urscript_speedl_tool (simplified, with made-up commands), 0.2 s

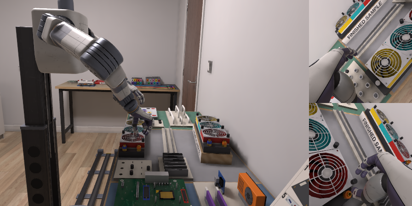R -48 389 1040, 1 100 1, 80 -1 60, 31, tips 15 24 124, 24 69 126, 7 70 125, -10 40 66, -22 39 59. L -139 326 1403, 0 100 0, -95 0 30, 96, tips 15 28 114, 21 -121 115, 4 -122 116, -13 -122 112, -28 -117 92. Base. Camera 1299, 1 22 97, 100 -3 0

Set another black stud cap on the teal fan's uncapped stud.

right: speedl(in_tool([-0.161, -0.174, -0.003, 0.02, 0.03, -0.16]), a=5)
right: rq_move(174)
right: set_thumb([0.000, 0.000, 0.000])
right: set_index([0.000, 0.000, 0.000])
right: set_middle([0.000, 0.000, 0.000])
right: set_ring([0.000, 0.000, 0.000])
right: set_little([0.000, 0.000, 0.000])
left: speedl(in_tool([0.000, 0.000, 0.000, 0.00, 0.00, 0.00]), a=5)
left: rq_move(0)
left: set_thumb([0.000, 0.000, 0.000])
left: set_index([0.000, 0.000, 0.000])
left: set_middle([0.000, 0.000, 0.000])
left: set_ring([0.000, 0.000, 0.000])
left: set_little([0.000, 0.000, 0.000])
set_base([0.000, 0.000, 0.00])
